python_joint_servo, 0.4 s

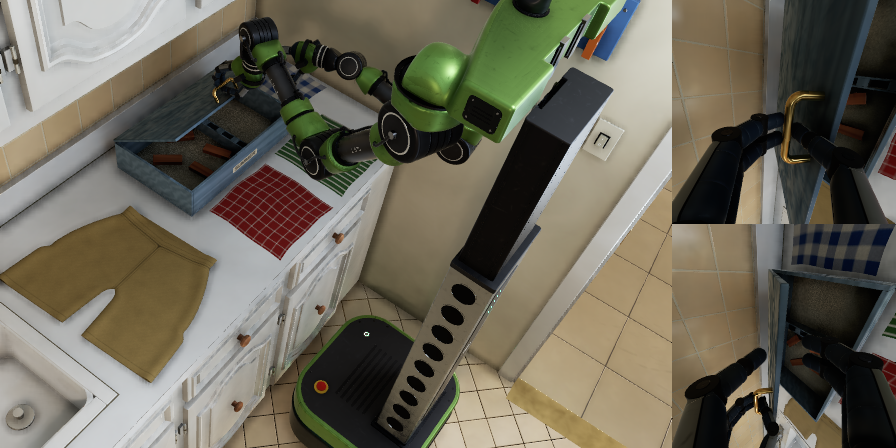R joints -5 1 105 32 -22 150, 666 -123 265, 70 22 -68, -65 -20 -73, 38, tips 0 -28 145, 12 28 146, -12 27 146. L joints -19 33 82 -2 -111 21, 713 40 279, 69 3 -73, -73 -3 -69, 4, tips 0 14 146, 12 -7 146, -12 -7 146. Torso joints 815. Base. Camera -259 1169 1539, 28 -58 -77, -79 -59 15
right.servo_j([-0.094, 0.019, 1.837, 0.555, -0.392, 2.613])
right.gripper.move(0.038)
right.move_thumb(0.000, -0.028, 0.145)
right.move_index(0.012, 0.028, 0.146)
right.move_middle(-0.012, 0.027, 0.146)
left.servo_j([-0.338, 0.569, 1.424, -0.027, -1.938, 0.370])
left.gripper.move(0.004)
left.move_thumb(0.000, 0.014, 0.146)
left.move_index(0.012, -0.007, 0.146)
left.move_middle(-0.012, -0.007, 0.146)
torso.move(0.815)
base.move(0.000, 0.000, 0.000)

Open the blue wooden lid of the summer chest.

right.servo_j([-0.089, 0.135, 1.627, 0.717, -0.318, 2.440])
right.gripper.move(0.040)
right.move_thumb(0.000, -0.029, 0.145)
right.move_middle(-0.012, 0.028, 0.146)
left.servo_j([-0.341, 0.560, 1.435, -0.033, -1.923, 0.371])
left.gripper.move(0.000)
left.move_thumb(0.000, 0.000, 0.139)
left.move_index(0.012, -0.006, 0.145)
left.move_middle(-0.012, -0.005, 0.145)
